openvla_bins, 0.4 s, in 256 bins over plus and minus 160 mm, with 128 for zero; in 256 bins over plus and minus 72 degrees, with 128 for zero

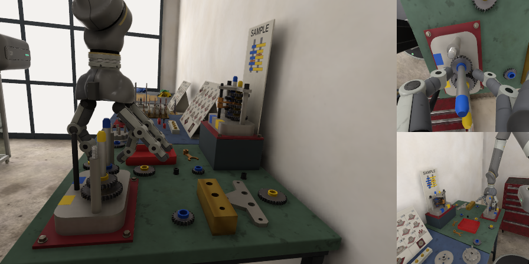R -196 44 510, -7 97 25, 100 7 1, 39, tips 0 -32 176, 30 124 157, 0 30 178, -30 124 157. Base. Camera 300, 8 -97 -25

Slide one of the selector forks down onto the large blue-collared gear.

134 62 117 128 126 128 57 128 131 128 128 128 127 128 125 128 128 128 128 128 128 128
